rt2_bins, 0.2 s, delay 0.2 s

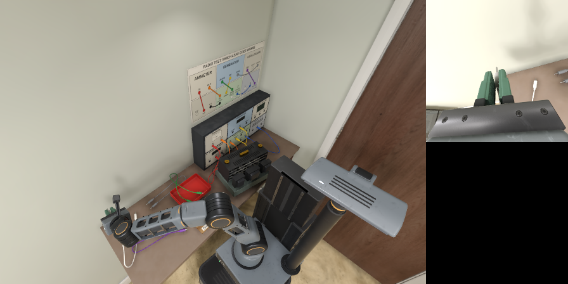R 504 -418 219, 15 -91 -39, -98 -8 -20, 11. Base. Camera 437 188 1039, -46 -57 -68, -79 62 1

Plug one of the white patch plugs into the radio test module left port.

0 132 147 183 108 114 160 255 128 128 128
